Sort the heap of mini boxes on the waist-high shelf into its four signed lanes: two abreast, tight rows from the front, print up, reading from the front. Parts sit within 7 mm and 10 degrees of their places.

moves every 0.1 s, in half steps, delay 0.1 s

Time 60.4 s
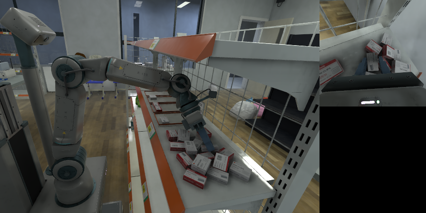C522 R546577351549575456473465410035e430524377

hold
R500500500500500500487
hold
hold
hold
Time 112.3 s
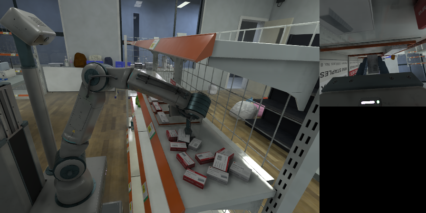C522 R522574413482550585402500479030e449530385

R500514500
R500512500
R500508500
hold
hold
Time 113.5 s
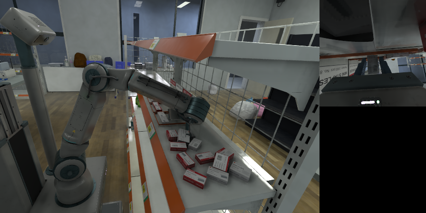C522 R522577413482550584402501479038e449530385

R499502501487500498500
R499502501469500494500
R499506501451500489500
R498508504431498486500
R500508503417500483500
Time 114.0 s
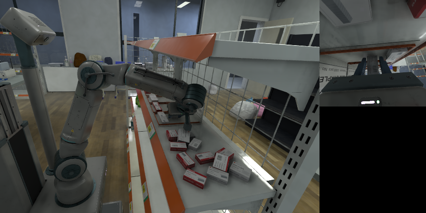C522 R522578413485571568402500479038e445529386

R500506500407500478500
R500502497404500478500
R503498497404500478500e479506556
R503494500404500478500
R500488500404500478500
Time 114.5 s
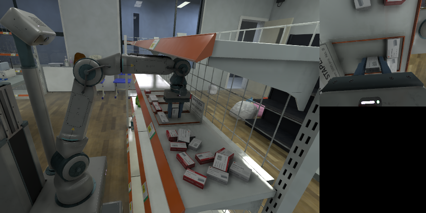C522 R522579413501600495402500479038e437528394

R500486500410500478500
R500488500425500483500
R497492500441500487500
R499496499461500493500
R499498501477500497500
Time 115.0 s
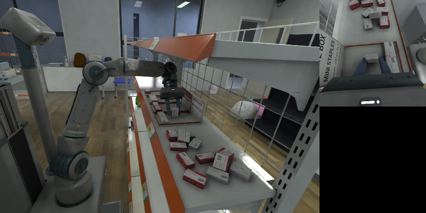C522 R522576413515575436402501479038e434533411

hold
hold
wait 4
R500500500500500500484
hold
hold
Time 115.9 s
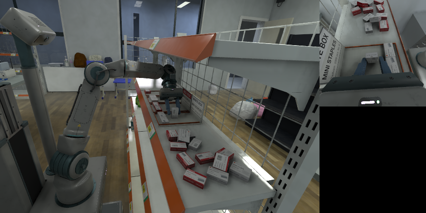C522 R522576413515571431402501479030e434534414

hold
hold
R501500499500500500490
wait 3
R500492500
R501486501504500499500
R511480503520496492500
R523478506540490484500
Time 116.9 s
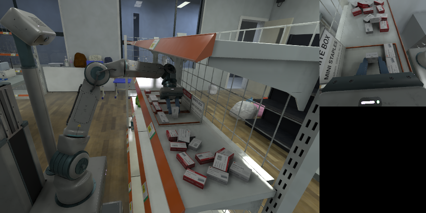C522 R522574413516572433402502479030e434533412

R534482512563484476500
R538490516577482471500
R534494521590480472500
R522496520592480481500
R500502514589484506500
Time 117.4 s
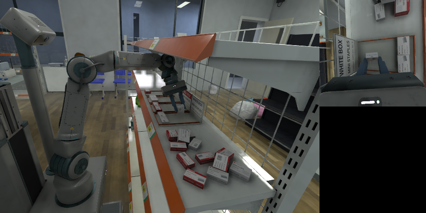C522 R530571417538590481409533476030e428526392

R480508511581484530500
R463508508575482550500
R452506505569480561500
R452504502558480558500
R459502501548484548500
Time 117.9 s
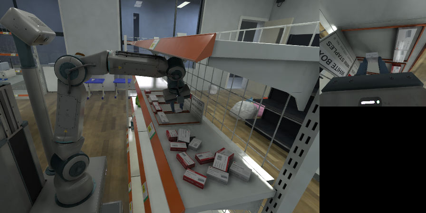C522 R524572419511587548403521486030e430525384

R469500499533488532500
R482500498518492519500
R492502500508496509500
hold
hold
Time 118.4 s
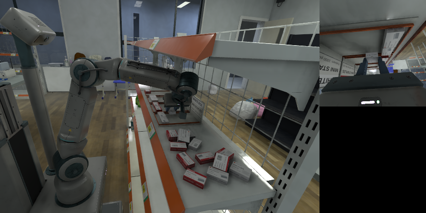C522 R518573419486571569402501479030e439527387

hold
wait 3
R499506501
R496514501499500501500
R497518503
R500518500
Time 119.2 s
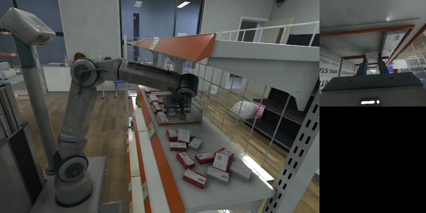C522 R517574419485571569402500479030e439527388

R500518500
R499514499e498500507
R493508501
R487504501
R482502498
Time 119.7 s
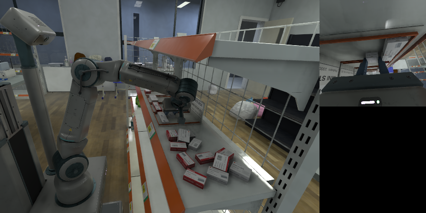C522 R517578419485571569402500479030e438527388

R483500497
R489502497
hold
hold
R500500500
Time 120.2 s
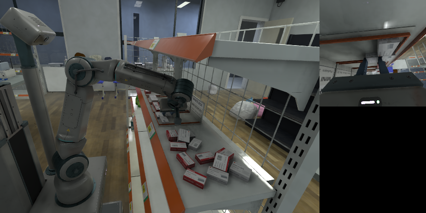C522 R514578419486571569402500479030e435526386

R500500500500500500510
R500500500500500500506
R497502500
hold
hold
